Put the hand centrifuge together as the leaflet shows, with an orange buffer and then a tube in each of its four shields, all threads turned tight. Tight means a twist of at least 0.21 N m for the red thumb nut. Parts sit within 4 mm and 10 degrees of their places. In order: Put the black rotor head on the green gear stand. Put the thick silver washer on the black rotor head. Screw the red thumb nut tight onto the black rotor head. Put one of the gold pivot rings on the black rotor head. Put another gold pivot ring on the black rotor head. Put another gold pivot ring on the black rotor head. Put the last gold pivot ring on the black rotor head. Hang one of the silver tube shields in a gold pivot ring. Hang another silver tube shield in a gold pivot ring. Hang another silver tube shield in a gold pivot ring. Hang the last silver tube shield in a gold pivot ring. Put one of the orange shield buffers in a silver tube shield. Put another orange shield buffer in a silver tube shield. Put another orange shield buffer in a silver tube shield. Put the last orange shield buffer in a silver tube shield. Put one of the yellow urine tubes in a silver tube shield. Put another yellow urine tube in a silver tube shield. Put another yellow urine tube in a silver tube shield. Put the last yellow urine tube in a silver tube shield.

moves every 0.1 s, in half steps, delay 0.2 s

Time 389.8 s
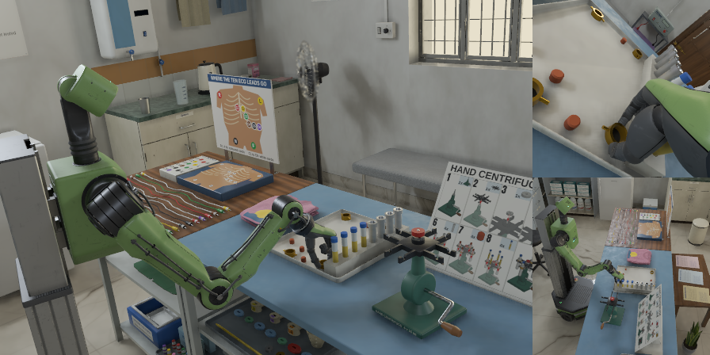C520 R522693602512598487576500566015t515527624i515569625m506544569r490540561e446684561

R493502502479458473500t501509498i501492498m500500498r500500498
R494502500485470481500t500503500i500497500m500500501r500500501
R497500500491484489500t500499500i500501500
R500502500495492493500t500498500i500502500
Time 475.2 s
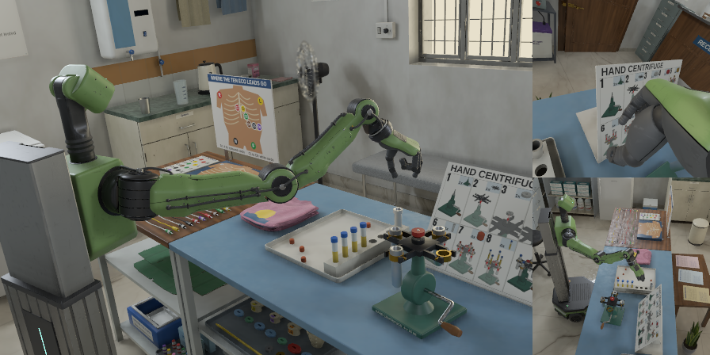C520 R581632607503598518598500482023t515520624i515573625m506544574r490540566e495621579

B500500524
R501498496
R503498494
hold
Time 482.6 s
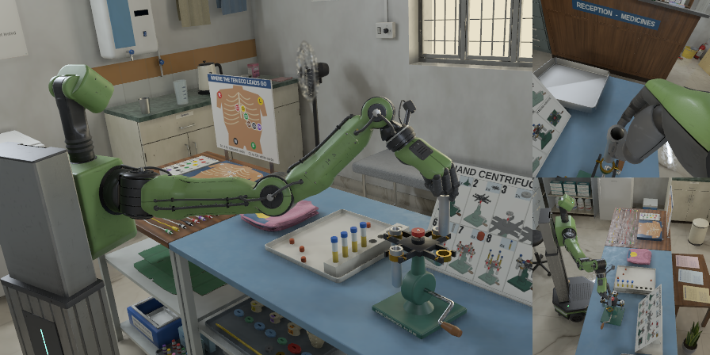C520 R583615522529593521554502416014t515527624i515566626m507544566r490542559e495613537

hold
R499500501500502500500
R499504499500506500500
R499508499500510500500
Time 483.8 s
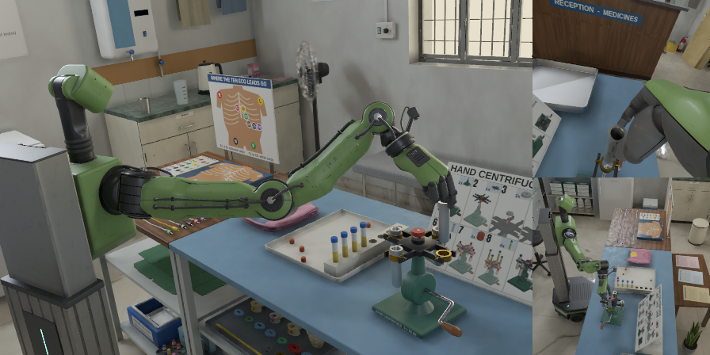C520 R583620522533593516540501408014t515527624i515566626m507544566r490542559e495616537

R497510500500508500500
R499510501500508500500
R499510501500508500500
R499512501500508500500
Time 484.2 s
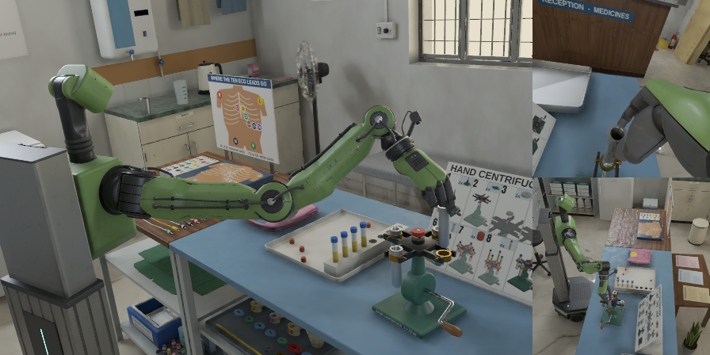C520 R583622522534593514535501406014t515527624i515566626m507544566r490542559e495617536

R499512501500508500500
R499512501500506500500
R499510501500506500500
R499510501500506500500
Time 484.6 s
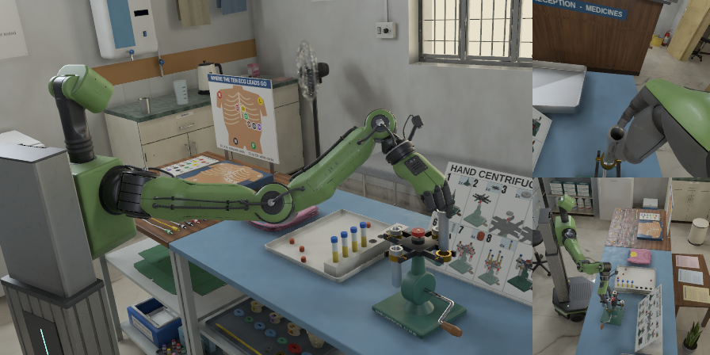C520 R583625522535593512529501404014t515527624i515566626m507544566r490542559e495619537

R499512501500506500500
R499512501500506500500
R500512500500506500500
R500510500500506500500
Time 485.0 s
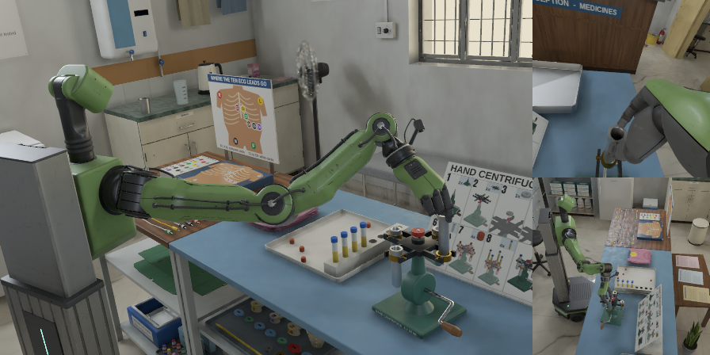C520 R583628522535593510525501403014t515527624i515566626m507544566r490542559e495620537

R499510501500506500500
R499510501
hold
R499502499500502500500
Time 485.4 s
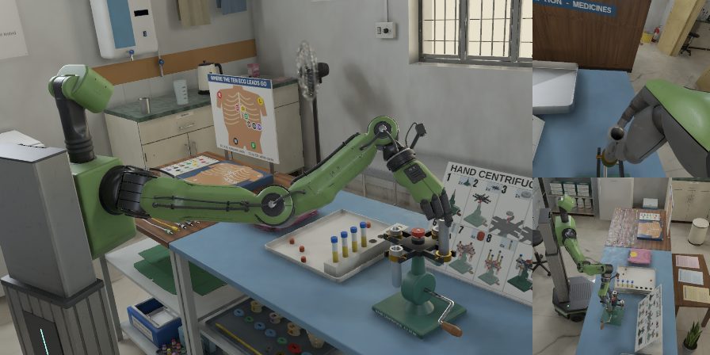C520 R583630522536593509522501402014t515527624i515566626m507544566r490542559e495621537

hold
hold
R499498501
hold
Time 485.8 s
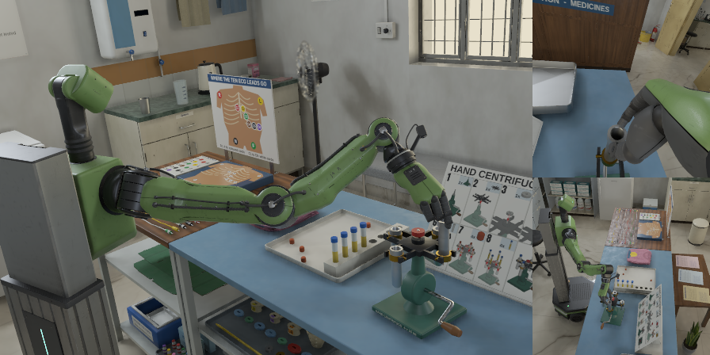C520 R583630522536593508521501402014t515527624i515566626m507544566r490542559e495621537

R499512501500506500500
R499532501500512500500
R499548501500518500500
R499554501500518500500
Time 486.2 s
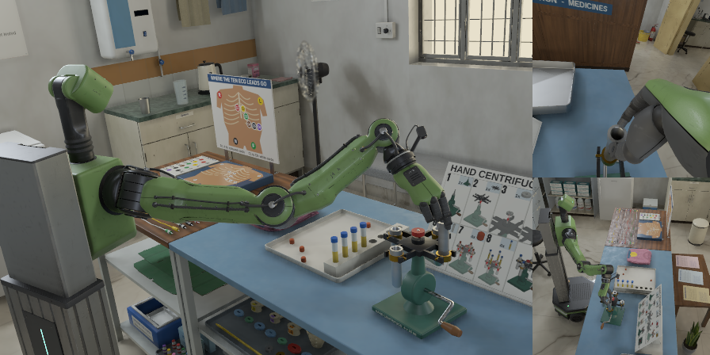C520 R583633522536593507517501401014t515527624i515566626m507544566r490542559e494622537

R499548501500516500500
R499538501499512499500t501505499i500495499m500500501
R499530501500510500500t500502500i500498500
R499528501500508500500t500499500i500501500m500500499
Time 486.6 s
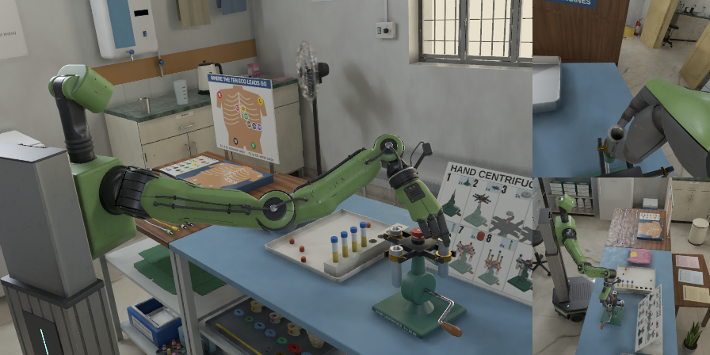C520 R583642522536593503506501400014t515527624i515566626m507544566r490542559e494625538

R499518501t500498500i501502500m500500499
R499508501t500497500i500503500
R499500499t500496500i500504500
R499500499t500497500m500500503r500499502
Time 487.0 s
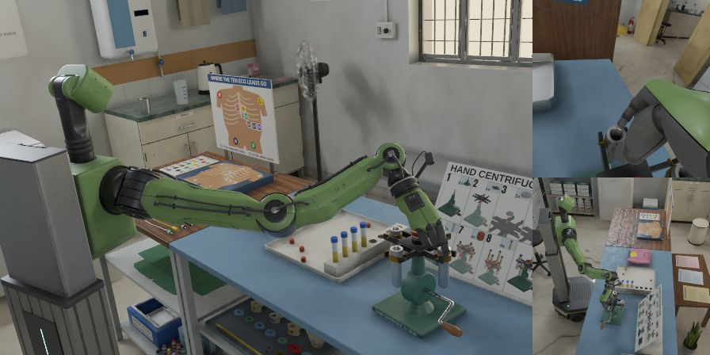C520 R583647522537593501502501400016t515525624i516568626m507544566r490542559e494627539

Rm500500506r500499504
Rm500500506r500499505
Rt500503500i500497500m499500506r500499505
R499484501500496500500t500504499i500496499m499500503r500499503
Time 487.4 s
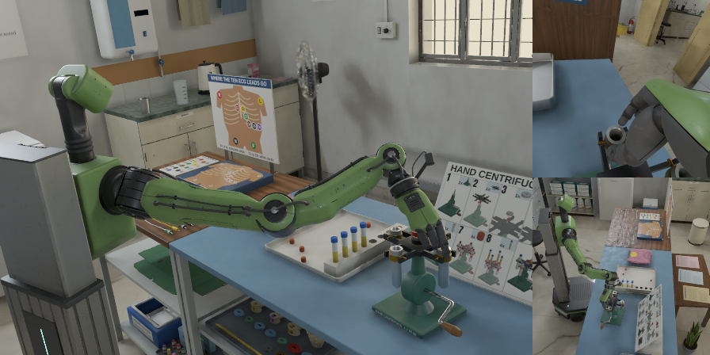C520 R583647522537593501502501400021t515522624i515572626m507544570r490541562e494627539

R500464503500490500500t500501500i500498500
R504450522499478499500t500501500i500497500
R512448552499466499500t500505499i500494499m500500499r500500499
R518464587497458497500t500499500i500499500m500500501r500501500
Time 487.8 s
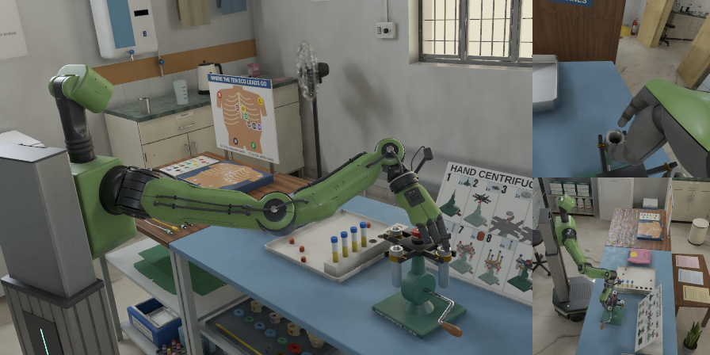C520 R583643523537593503506501400017t515525624i516569626m506543574r490540566e494626538

R524482611496454496500t500503500i500496499m501500500r500500499
R523502623494454497500t500498500i500501500m500500501r500500501
R519512625496456499500t500504499i500496499m500500499r500500499
R510524626496460502500t500499500i499502500m500500501r500500501
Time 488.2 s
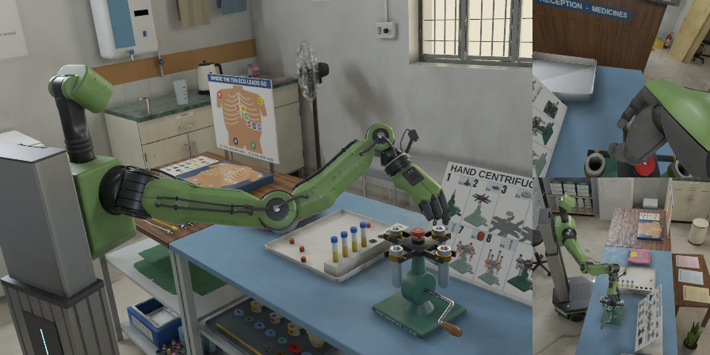C520 R587637544536593512539497408013t515527624i516565625m506543574r490540565e496628546

R503532624497464503500
R497542622497466506500m500500501
R492546619499468507500
R486548617500470508500
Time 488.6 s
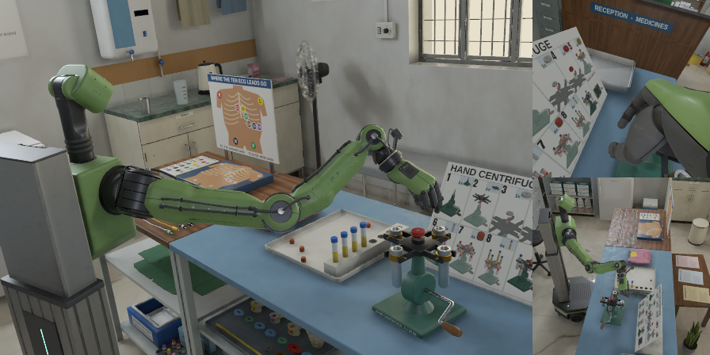C520 R588643570529594518562496422014t515526624i515567625m506543575r490540566e496634556

R482550616499470507500
R479552616499470507500
R476552616499470507500
R474552615500470506500
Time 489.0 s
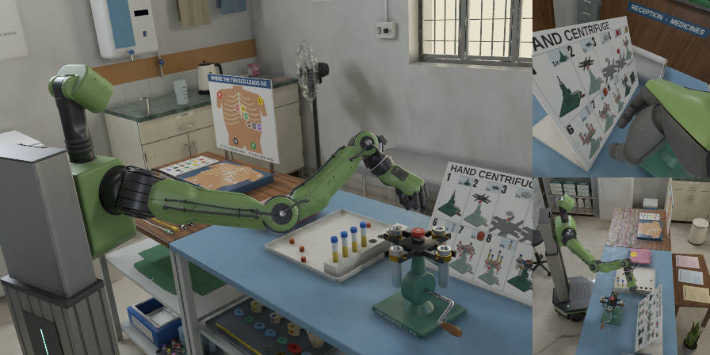C520 R584653591521595522576498435014t515526624i515567625m506543575r490540566e494638565

R472552615500470503500
R469552615501470501500
R467552613501470501500
R464550614503470500500
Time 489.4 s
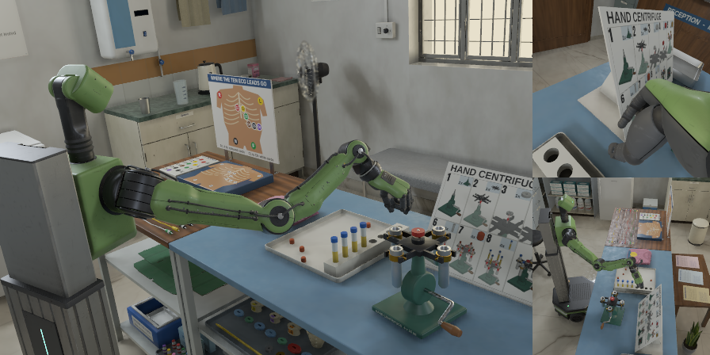C520 R577665617512596526589501455014t515526624i515567625m506543575r490540566e490645578

R464550614504470498500
R461548611506472497500
R460546607506472497500
R465538587506478497500
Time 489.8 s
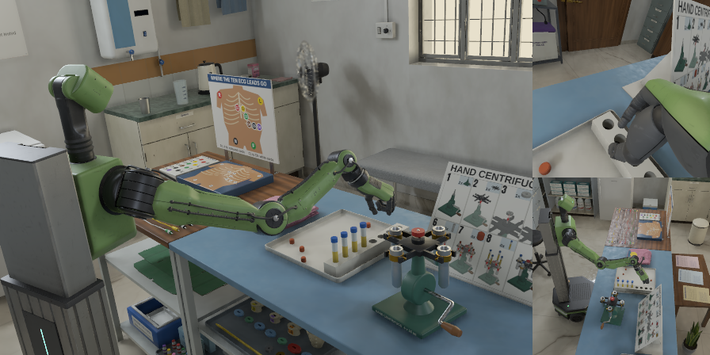C520 R569675640506595530597502475014t515526624i515567625m506543575r490540566e484650588

R473528562506484497500
R485516535503490497500
R494506516
hold
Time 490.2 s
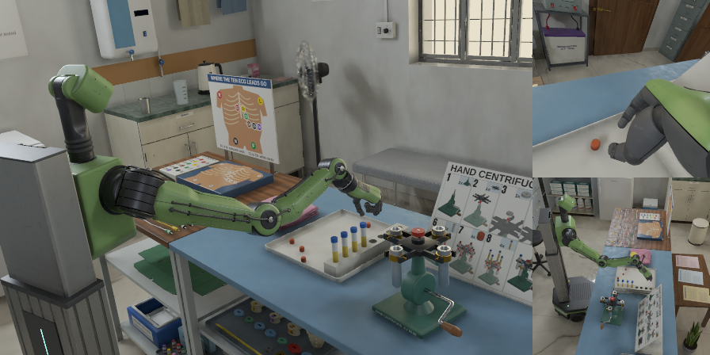C520 R564681653504594534599500487014t515526624i515567625m506543575r490540566e481652593

hold
R500500500
hold
hold
R501500499
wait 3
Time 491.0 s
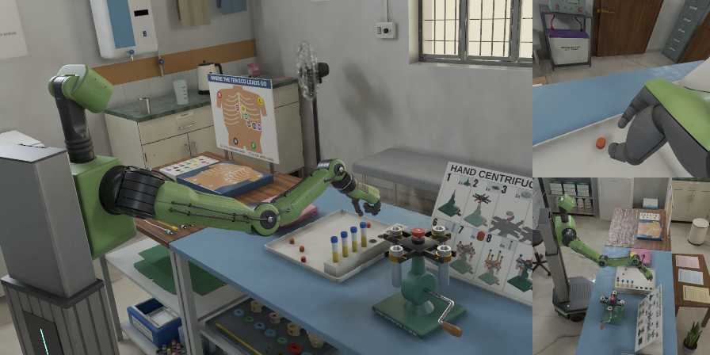C520 R564682654504594534599500488014t515526624i515567625m506543575r490540566e480652594

R504514520500494500500
R506530535500488500500
R504540534500490500500
R502540518500494500500t500503500i500498500
